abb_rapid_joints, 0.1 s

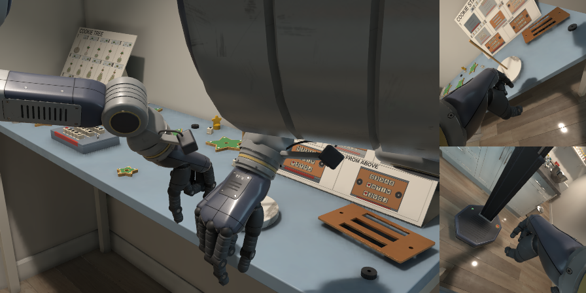R joints -20 67 -83 40 102 -97 -123, 356 118 88, -2 1 -100, -100 -4 2, 13, tips 15 27 124, 15 67 125, 6 43 74, -10 40 66, -22 39 60. L joints 88 59 -114 110 25 -51 46, 435 296 88, 2 0 -100, -100 -5 -2, 32, tips 14 -15 125, 15 -80 125, 6 -44 74, -10 -40 66, -22 -39 60. Torso joints 698. Base. Camera -47 -266 473, 66 67 -34, 72 -70 0
T_ROB_R: MoveAbsJ [-20.4,66.6,-82.8,39.5,101.6,-96.9,-123.4], vmax, fine, tool0;
T_ROB_R: g_MoveTo 12.8;
T_ROB_R: Set_thumb [15.1,27.4,124.4];
T_ROB_R: Set_index [15.4,67.3,125.3];
T_ROB_R: Set_middle [6.4,43.1,73.6];
T_ROB_R: Set_ring [-9.7,40.1,65.8];
T_ROB_R: Set_little [-21.6,39.0,59.7];
T_ROB_L: MoveAbsJ [88.1,58.5,-114.3,109.5,25.2,-51.5,45.8], vmax, fine, tool0;
T_ROB_L: g_MoveTo 32.1;
T_ROB_L: Set_thumb [14.4,-14.7,124.7];
T_ROB_L: Set_index [14.7,-79.7,125.3];
T_ROB_L: Set_middle [6.1,-43.9,74.0];
T_ROB_L: Set_ring [-9.7,-40.1,65.7];
T_ROB_L: Set_little [-21.5,-38.9,59.7];
Set_torso [698.2];
Set_base [0.0,0.0,0.0];

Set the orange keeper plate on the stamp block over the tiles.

T_ROB_R: MoveAbsJ [-21.2,66.7,-82.7,39.1,101.7,-96.8,-123.0], vmax, fine, tool0;
T_ROB_R: g_MoveTo 13.0;
T_ROB_R: Set_thumb [14.9,27.3,124.4];
T_ROB_R: Set_index [14.5,66.4,125.2];
T_ROB_R: Set_middle [6.2,43.3,73.5];
T_ROB_R: Set_ring [-9.7,40.2,65.9];
T_ROB_R: Set_little [-21.4,39.0,59.7];
T_ROB_L: MoveAbsJ [89.0,59.0,-114.7,109.5,25.7,-50.6,45.4], vmax, fine, tool0;
T_ROB_L: Set_thumb [14.5,-14.4,124.7];
T_ROB_L: Set_index [14.7,-79.1,126.0];
T_ROB_L: Set_middle [6.0,-44.0,74.0];
T_ROB_L: Set_ring [-9.8,-40.1,65.3];
T_ROB_L: Set_little [-21.3,-38.8,59.8];
Set_base [40.6,-31.6,0.0];
